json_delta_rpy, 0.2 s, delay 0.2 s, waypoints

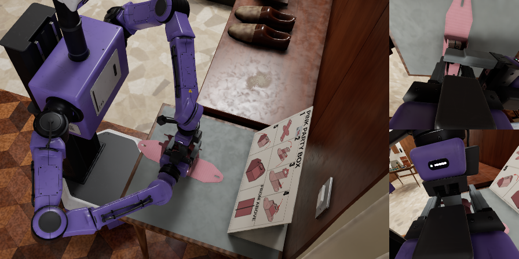R 451 -69 908, 9 100 -2, 100 -9 0, 70. L 451 -78 878, 0 0 -100, -10 -99 0, 40. Base. Camera 632 -706 2052, -13 51 -85, 94 32 5

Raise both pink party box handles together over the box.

{"right": {"position": {"x": 0.0, "y": 2.1, "z": -9.3}, "rotation": {"roll": 0.8, "pitch": -0.1, "yaw": -0.2}}, "left": {"position": {"x": 0.0, "y": -0.2, "z": 0.1}, "rotation": {"roll": -0.1, "pitch": 0.0, "yaw": 0.0}, "grip": 0.59}, "base": {"forward": 0.8, "left": 0.0, "turn_left": 0.0}}
